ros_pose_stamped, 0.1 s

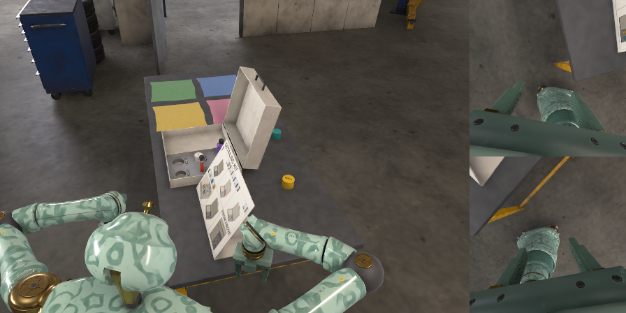R 380 -194 200, -1 0 -100, -4 -100 0, 71. L 403 230 214, 18 0 -98, -1 -100 0, 79. Base. Camera -252 -269 1160, 77 16 -61, 22 -98 1
right_pose: {position: {x: 0.3800, y: -0.1945, z: 0.2001}, orientation: {x: -1.000, y: 0.018, z: 0.003, w: 0.001}}
right_gripper: {position: 0.0712}
left_pose: {position: {x: 0.4030, y: 0.2301, z: 0.2139}, orientation: {x: 0.996, y: -0.007, z: 0.091, w: 0.002}}
left_gripper: {position: 0.0793}
base: {forward: 0.0000, left: 0.0000, turn_left: 0.000}

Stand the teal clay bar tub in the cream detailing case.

right_pose: {position: {x: 0.3802, y: -0.1939, z: 0.2002}, orientation: {x: -1.000, y: 0.018, z: 0.003, w: 0.001}}
left_pose: {position: {x: 0.4032, y: 0.2307, z: 0.2137}, orientation: {x: 0.996, y: -0.007, z: 0.091, w: 0.002}}
base: {forward: 0.0047, left: -0.0429, turn_left: 0.075}
